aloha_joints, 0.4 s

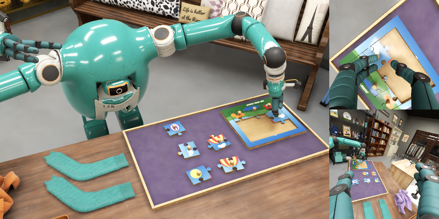R joints 44 87 51 119 -53 63 -107, 368 -233 439, 53 84 -12, 81 -46 36, 126, tips 0 -75 146, 12 74 147, -12 74 147. L joints 96 98 -63 92 -92 92 -25, 520 505 73, 10 21 -97, 72 -69 -8, 26, tips 0 22 146, 12 -21 147, -12 -21 147. Torso joints 378. Base. Camera 1187 -259 873, -69 31 -65, 42 91 -2
[1.681, 1.703, -1.095, 1.611, -1.603, 1.601, -0.434, 0.21, 0.000, 0.022, 0.146, 0.012, -0.021, 0.147, -0.012, -0.021, 0.147, 0.765, 1.527, 0.893, 2.073, -0.926, 1.107, -1.875, 1.00, 0.000, -0.075, 0.146, 0.012, 0.074, 0.147, -0.012, 0.074, 0.147, 0.378, 0.000, 0.000, 0.000]

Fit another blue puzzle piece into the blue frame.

[1.797, 1.551, -1.125, 1.880, -1.866, 1.614, -0.618, 0.21, 0.000, 0.022, 0.146, 0.012, -0.021, 0.147, -0.012, -0.022, 0.147, 0.766, 1.527, 0.894, 2.072, -0.926, 1.108, -1.874, 1.00, 0.000, -0.075, 0.146, 0.012, 0.074, 0.147, -0.012, 0.074, 0.147, 0.378, 0.000, 0.000, 0.000]
